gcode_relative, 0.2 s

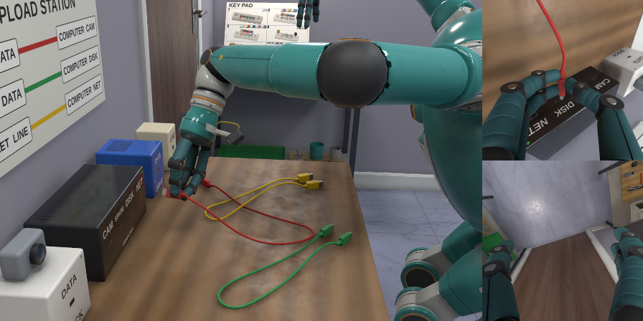R 527 -342 299, 0 0 -100, 0 100 0, 126, tips 0 -75 146, 12 74 147, -12 74 147. L 518 505 99, 11 53 -84, -4 85 53, 3, tips 0 9 145, 12 -10 146, -12 -10 146. Base. Camera 116 1188 474, 36 -85 -38, -92 -39 1

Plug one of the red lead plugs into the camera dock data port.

T2 G91 G1 X-19.9 Y39.6 Z1.7 A8.5 B0.8 C4.0 S0.0
